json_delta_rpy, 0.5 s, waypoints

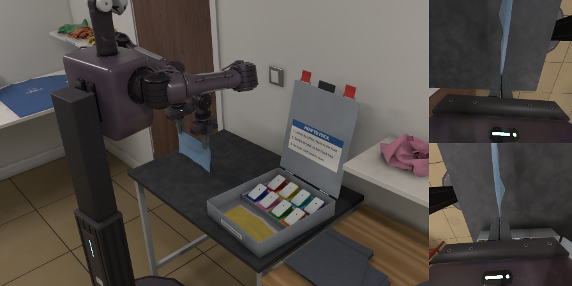R 395 -89 209, 0 0 -100, 99 -17 0, 2. L 433 106 208, 0 0 -100, -98 17 0, 2. Base. Camera -781 -1316 1137, 62 62 -48, 68 -73 -6

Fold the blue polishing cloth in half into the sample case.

{"right": {"position": {"x": 12.2, "y": -58.7, "z": 0.7}, "rotation": {"roll": 0.1, "pitch": -0.3, "yaw": 1.0}, "grip": 0.03}, "left": {"position": {"x": 14.9, "y": -58.7, "z": 0.9}, "rotation": {"roll": 0.3, "pitch": 0.2, "yaw": 1.2}, "grip": 0.03}, "base": {"forward": 0.0, "left": -0.5, "turn_left": 0.0}}
